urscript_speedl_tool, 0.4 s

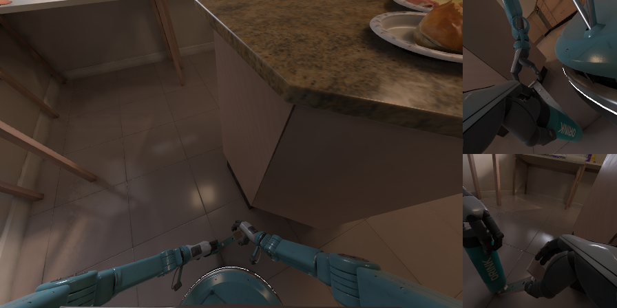R 29 847 71, -45 88 -18, -38 0 92, 46, tips 15 17 124, 24 77 125, 7 77 125. L -108 853 15, 16 98 8, -89 18 -41, 48, tips 16 -13 124, 24 -75 125, 6 -76 125. Base. Head 0 57. Camera 1052, 0 84 54, 100 0 0

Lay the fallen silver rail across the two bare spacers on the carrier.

speedl(in_tool([0.000, 0.000, 0.000, 0.00, 0.00, 0.00]), a=5) # right
rq_move(168) # right
set_thumb([0.000, 0.016, -0.001]) # right
set_index([0.000, -0.021, 0.000]) # right
set_middle([0.000, -0.021, 0.000]) # right
speedl(in_tool([0.000, 0.000, 0.000, 0.00, 0.00, 0.00]), a=5) # left
rq_move(169) # left
set_thumb([0.000, 0.000, 0.000]) # left
set_index([0.000, 0.000, 0.000]) # left
set_middle([0.000, 0.000, 0.000]) # left
set_base([0.000, 0.000, 0.000])
set_head([0.00, 0.00])
